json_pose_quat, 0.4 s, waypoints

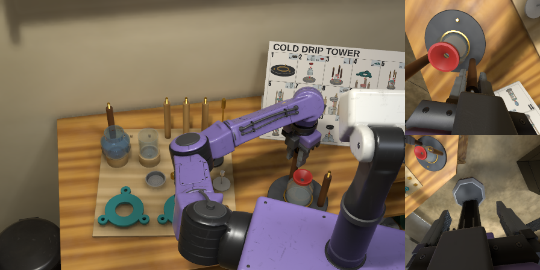R 342 -109 409, 0 0 -100, 0 -100 0, 94. L 568 123 121, 0 0 -100, 55 84 0, 27. Base. Camera -529 100 1377, 65 17 -74, 28 -96 2
{"right": {"position": [0.342, -0.109, 0.409], "rotation": [0.000, -1.000, 0.001, 0.000], "gripper": 0.094}, "left": {"position": [0.568, 0.123, 0.121], "rotation": [0.000, -0.287, -0.958, 0.000], "gripper": 0.027}, "base": [0.000, 0.000, 0.000]}

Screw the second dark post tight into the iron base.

{"left": {"position": [0.569, 0.123, 0.122], "rotation": [-0.001, 0.281, -0.960, -0.001]}}
